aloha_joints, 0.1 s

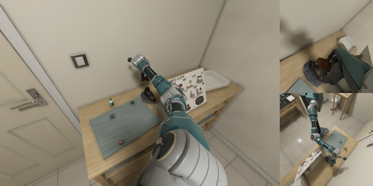R joints 31 63 -4 65 20 -95 72, 442 -703 184, 0 2 -100, -17 -99 -2, 18, tips 17 23 106, 18 69 108, 6 45 63, -10 43 56, -22 42 51. Torso joints 762. Base. Head -57 41. Camera 98 -78 671, 41 -63 -66, -84 -54 0
[0.538, 1.092, -0.066, 1.126, 0.342, -1.655, 1.261, 0.19, 0.017, 0.023, 0.106, 0.018, 0.069, 0.108, 0.006, 0.045, 0.063, -0.010, 0.043, 0.056, -0.022, 0.042, 0.051, 0.762, 0.000, 0.000, 0.000, -1.000, 0.720]

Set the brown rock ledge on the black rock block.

[0.679, 0.993, -0.138, 0.867, 0.204, -1.617, 1.409, 0.04, 0.017, 0.031, 0.104, 0.019, 0.059, 0.104, 0.006, 0.045, 0.063, -0.010, 0.043, 0.056, -0.022, 0.042, 0.050, 0.762, 0.000, 0.000, 0.000, -0.998, 0.720]
